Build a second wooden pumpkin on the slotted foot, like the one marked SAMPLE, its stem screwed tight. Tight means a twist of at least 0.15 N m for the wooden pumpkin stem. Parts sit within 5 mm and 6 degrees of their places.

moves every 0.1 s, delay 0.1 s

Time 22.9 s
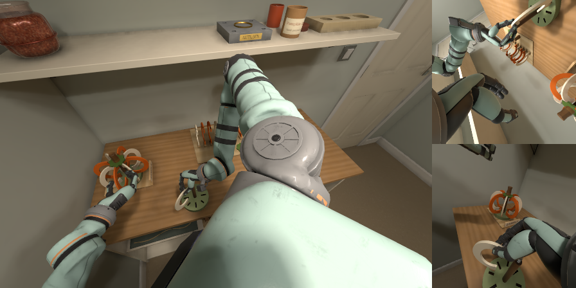C549 R469645319467586462422499563003t515527605i519541605m504544604e517550361 L427609311444525579418498442035t512485604i518437605m503437605e424614194 E443549

hold
hold
R499499499500500497500
R497499500499499494500
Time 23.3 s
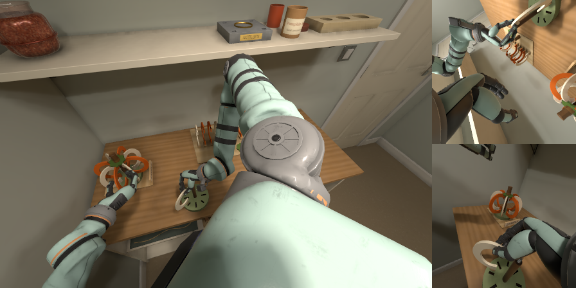C549 R469645319468587462422499563003t515527605i519541605m504544604e517549362 L427609311444525579418498443035t512485604i518437605m503437605e424614194 E443549

R496499500498499494500e486490498
R497499500499500496500e488491499
R499499499500500497500
hold
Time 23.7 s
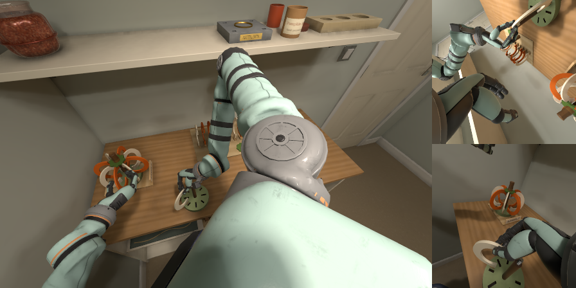C549 R468645319474588459422506562003t515527605i519541605m504544604e512545361 L427609311444525579418498442035t512485604i518437605m503437605e424614194 E443549

hold
hold
R500497499
R500495499t499509497i498494498
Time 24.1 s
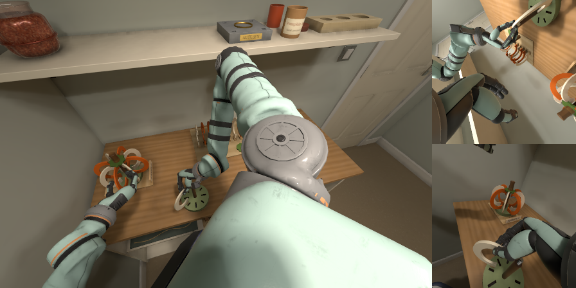C549 R468645319476588459422507562003t514527605i519541605m504544604e512545361 L427609311444525579418498443035t512485604i518437605m503437605e424614194 E443549

R500495499499500499500
R501497499498501498500
R502498499498501498500
R502498499498501498500
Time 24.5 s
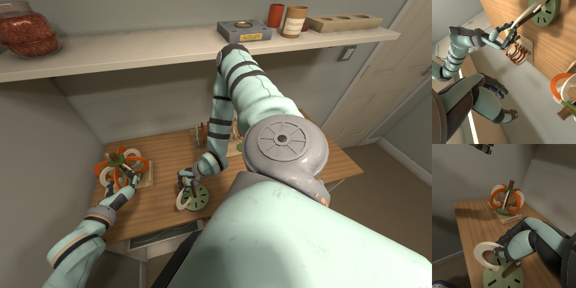C549 R469644319477588458423510563003t513527605i518541605m504544604e512543361 L427609311444525579418498443035t512485604i518437605m503437605e425614194 E443549

hold
hold
R500499498500500501500
R500499498499501502500
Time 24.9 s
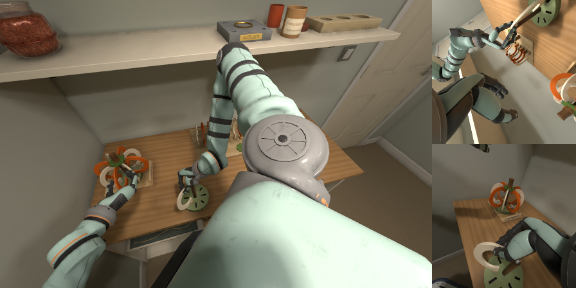C549 R469644319478587457423512563003t513527605i518541605m504544604e512542361 L427609311444525579418498443035t512485604i518437605m503437605e424614194 E443549

R501499498499502503500
R502499498499503504500
R502498499499503505500
R501498499499502504500
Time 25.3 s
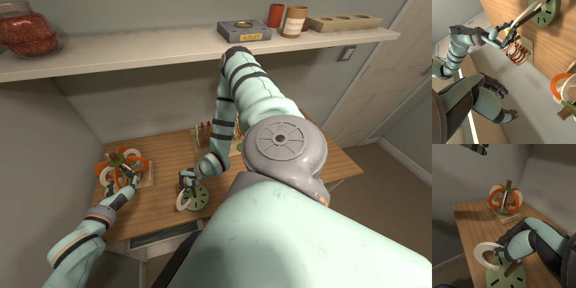C549 R469644319472585456425509566003t513527605i518541605m504544604e515545361 L427609311444525579418498443035t512485604i518437605m503437605e425614194 E443549

R501499498500501503500
R500499498500501502500
hold
hold
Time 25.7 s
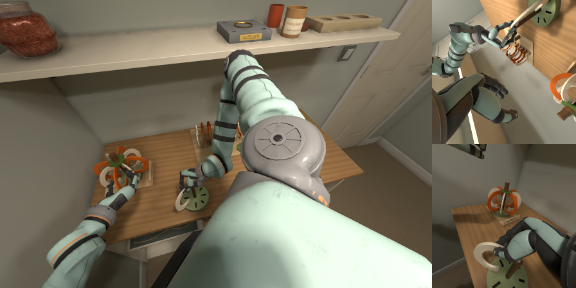C549 R469644319468584456426507567003t513527605i518541605m504544604e517547361 L427609311444525579418498443035t512485604i518437605m503437605e424614194 E443549

hold
R501499499
R501500499499501501500
R501500499
R501500499
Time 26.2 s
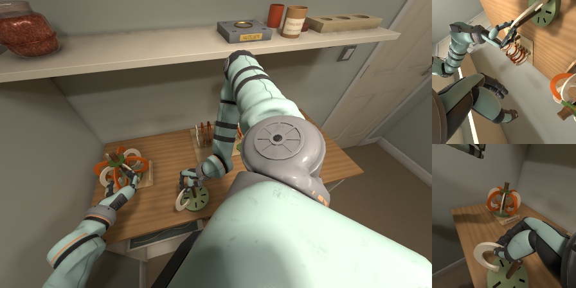C549 R469644319467583456426507567003t513527605i518541605m504544604e517548361 L427609311444525579418498443035t512485604i518437605m503437605e424614194 E443549

R500501498
R500502498
Rt499509497i500495498
hold
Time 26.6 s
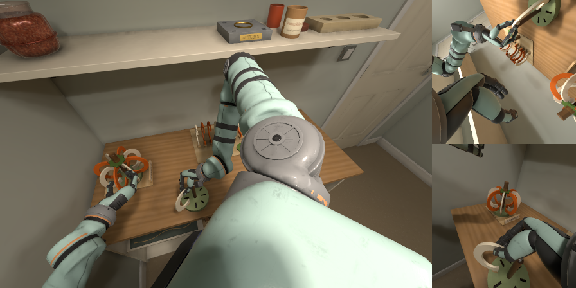C549 R469645319467583456427507568003t513527605i518541605m504544604e517549361 L427609311444525579418498443035t512485604i518437605m503437605e424614194 E443549

hold
R500503499
R500506499
R500506498
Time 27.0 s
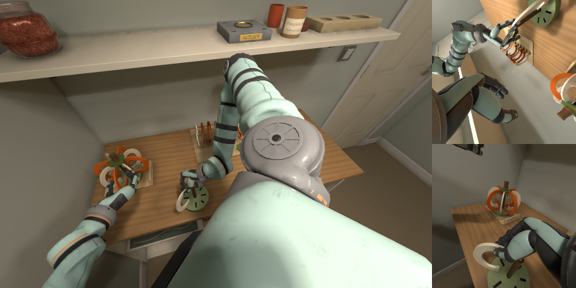C549 R469645319467583456427507568003t512527605i518540605m504544604e517550361 L427609311444525579418498443035t512485604i518437605m503437605e424614194 E443549

R500505499
R501502499
hold
hold
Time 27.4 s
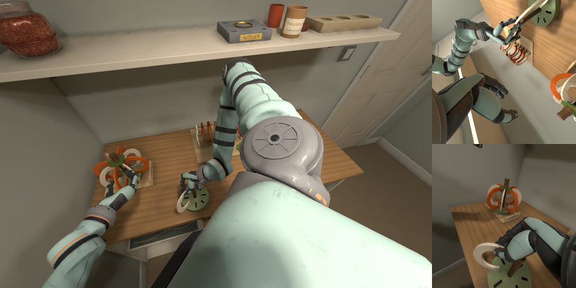C549 R469649319467583455427507568003t512527605i518540605m504544604e516552361 L427609311444525579418498443035t512485604i518437605m503437605e424614194 E443549

hold
R500500499t500505499i500498500m500499500
Rt500501500i500501500m500500501
Rt500499500m500501500
R500498499t500498500i500501501m500502500
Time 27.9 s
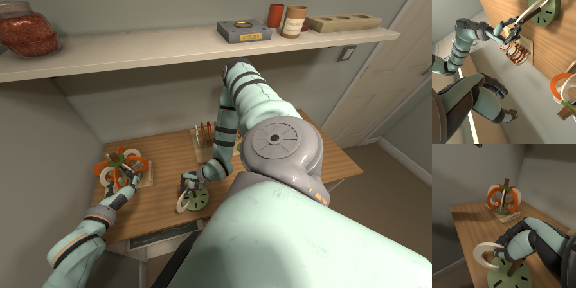C549 R469649319467583455427507568004t512526605i519541605m504545605e516552361 L427609311444525579418498443035t512485604i518437605m503437605e424614194 E443549

Rt500498500i500502501m500503500
R501496499t500497500i500502501m500503500
R503492504t500493500i499511500m500509500
R506489512t501492500i500516500m500511500
